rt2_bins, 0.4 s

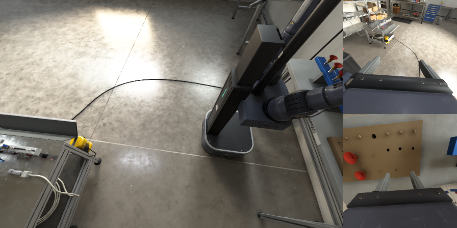R 463 -365 109, 0 1 -100, 1 100 1, 56. L -169 475 297, -86 -32 -41, -35 94 0, 110. Base. Camera -504 -668 735, -7 49 -87, 99 14 0

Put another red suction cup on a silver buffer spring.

0 138 55 117 126 128 128 126 128 128 128 128 128 128 0 128 128 128
